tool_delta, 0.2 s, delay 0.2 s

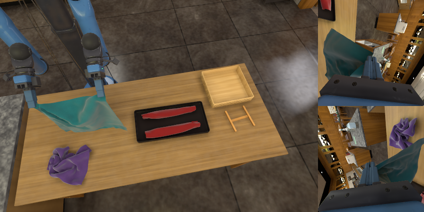R -553 685 346, 15 53 -84, -9 85 52, 2. L -267 685 396, 14 53 -83, 8 -85 -53, 2. Base. Camera 1121, -2 90 44, 100 2 0

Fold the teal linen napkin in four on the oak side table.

R500501502500500500501 L501498502500500500501 B500500500
